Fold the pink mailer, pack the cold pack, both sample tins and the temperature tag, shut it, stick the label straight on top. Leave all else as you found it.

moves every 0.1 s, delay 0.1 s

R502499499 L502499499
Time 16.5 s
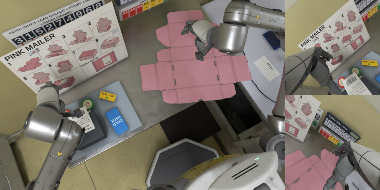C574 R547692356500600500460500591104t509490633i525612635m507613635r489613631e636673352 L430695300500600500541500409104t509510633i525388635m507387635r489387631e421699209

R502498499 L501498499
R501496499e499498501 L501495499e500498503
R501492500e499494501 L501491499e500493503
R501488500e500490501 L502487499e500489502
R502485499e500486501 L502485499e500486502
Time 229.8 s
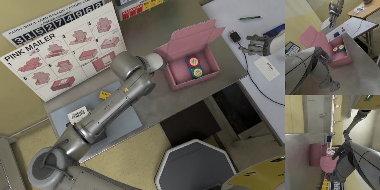C574 R605706366428552546438480424031t513518634i517584635m507547580r489543572e717648315 L510710332501600500424500435043t512491633i516410632m507453580r489457571e445655245

L446503484500480500500t502490491i500504495
L444504483500481500500t501496495i500504497
L443504483500480500500t500499498
L443504483500480501500t500500499e493485465
L445505484500481501500t500499499
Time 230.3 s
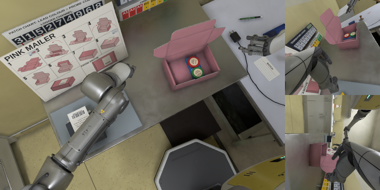C574 R604706366428552546438480424031t513518634i517584635m507547580r489543572e717648315 L482712325501600501452501412030t514482623i516419624m507453580r489457571e439651223

L452515486501483500500t500499501i500501499
L463526489501487500500t500498502i501504499m500500499
L478538493500492501500t500499500i500500499m500499500
L492542497i500501500
L500529499t500499499i499498501m500500501
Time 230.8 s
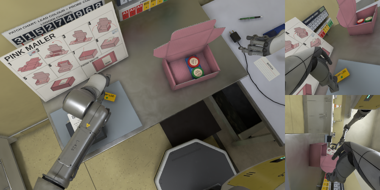C574 R604706366428552546438480424031t513518634i517584635m507547580r489543572e717648315 L462725319501600501473501404027t515480623i517421623m507453580r489457571e439651211

L502511500i500499501
Li500499500
hold
hold
hold
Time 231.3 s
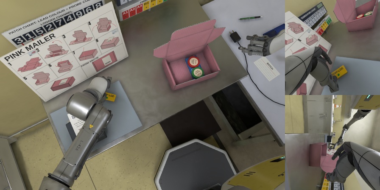C574 R604706366428552546438480424031t513518634i517584635m507547580r489543572e717648315 L462730319500600501473501404027t515479623i517420623m507453580r489457571e440656211

L500509499
L501518499500499500500
L501519498
L501514498
L500511499
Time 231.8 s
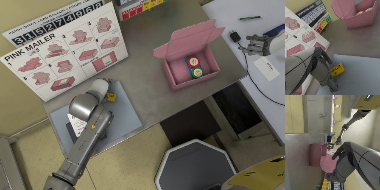C574 R604706366428552546438480424031t513518634i517584635m507547580r489543572e717648315 L463736319501600501474501403027t515479623i517420623m507453580r489457571e442659212

L501510499
L501507499
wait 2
Lt500498500i500502500
Lt501495500i501505500
hold
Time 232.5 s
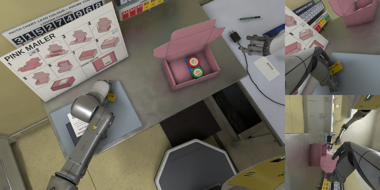C574 R604706366428552546438480424031t513518634i517584635m507547580r489543572e717648315 L463740319500600501474501403026t515479622i517421623m507453580r489457571e443662212

Lt501495500i501505500
L500499499t501495500i500505500
hold
Lt501495500i500504500
Lt500498499i500502499m500500499
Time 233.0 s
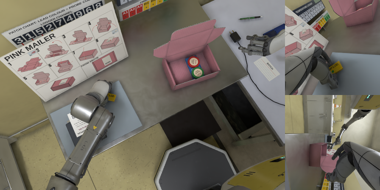C574 R604706366428552546438480424031t513518634i517584635m507547580r489543572e717648315 L463740319500600501474501403016t516473622i517427624m507453580r489457571e443662212

Lt500495498i501505498m500500497r500500498
Lt500493498i501508497m500500496r500500497
Lt500493498r500500497
L500495499t500492499m500500497r500500497
L500489499t500492499m500500497r500500497
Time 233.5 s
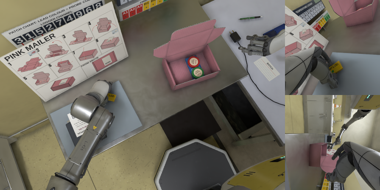C574 R604706366428552546438480424031t513518634i517584635m507547580r489543572e717648315 L463740319500600501474501403015t516472622i518428623m507453576r489457568e443662212

L500475499t500492499m500500497r500499497
L501463500t500492498m500500497r500499497
L503455500500501500500
L508456501500503500500t500493498m500500497r500499497
L520466503500509500500t500493498m500500497r500499497
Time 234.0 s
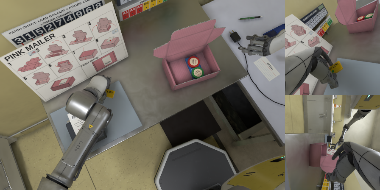C574 R604706366428552546438480424031t513518634i517584635m507547580r489543572e717648315 L463724319500600501473501404015t516471622i518428623m507453572r489456563e440654211

L531476506500515499500t500493498
L538487507499518499500t500493498m500499498r500499499
L540494508499519500500t500493498
L540498508500519500500t500493498m500499499
L540497508500519500500t500493499
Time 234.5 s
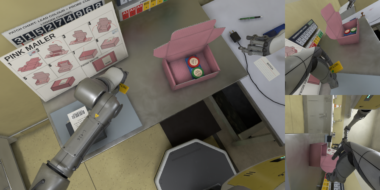C574 R604706366428552546438480424031t513518634i517584635m507547580r489543572e717648315 L480716323500600501448500415015t516472622i518428623m507452568r489454561e438649219

L540497507500519499500t500493499
L541497507500519499500t500493498
L540498508500518500500t500492498
L541498509500518500500t500492498
L545499511499517500500t500493498
